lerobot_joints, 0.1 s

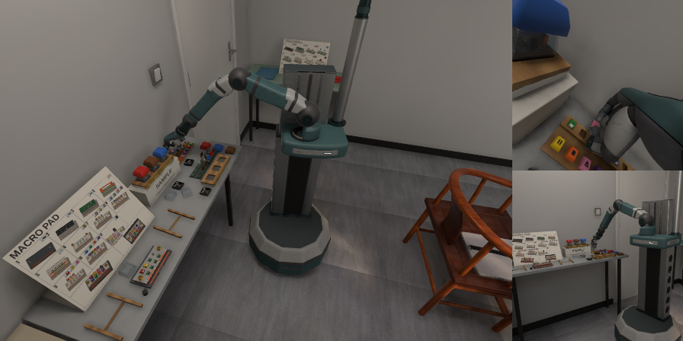R joints 96 60 78 2 4, 1 -703 802, 4 -7 -100, -17 -98 6, 2, tips 17 33 107, 18 57 108, 7 43 65. Torso joints 617. Base. Camera 1152 -163 1691, -75 -5 -65, -7 100 1
{"j1.pos": 96.3, "j2.pos": 59.7, "j3.pos": 77.9, "j4.pos": 1.8, "j5.pos": 4.4, "grip.pos": 2, "thumb_x.pos": 17.1, "thumb_y.pos": 33.2, "thumb_z.pos": 107.1, "index_x.pos": 18.4, "index_y.pos": 57.1, "index_z.pos": 107.8, "middle_x.pos": 6.6, "middle_y.pos": 43.5, "middle_z.pos": 65.4, "t1.pos": 616.8, "forward.pos": 0.0, "left.pos": 0.0, "turn_left.pos": 0.0}

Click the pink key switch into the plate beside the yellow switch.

{"j1.pos": 96.3, "j2.pos": 59.8, "j3.pos": 77.9, "j4.pos": 1.9, "j5.pos": 4.4, "grip.pos": 0, "thumb_x.pos": 18.6, "thumb_y.pos": 42.3, "thumb_z.pos": 102.1, "index_x.pos": 19.6, "index_y.pos": 50.3, "index_z.pos": 104.6, "middle_x.pos": 6.6, "middle_y.pos": 43.4, "middle_z.pos": 63.5, "t1.pos": 616.8, "forward.pos": -0.1, "left.pos": 0.0, "turn_left.pos": 0.0}
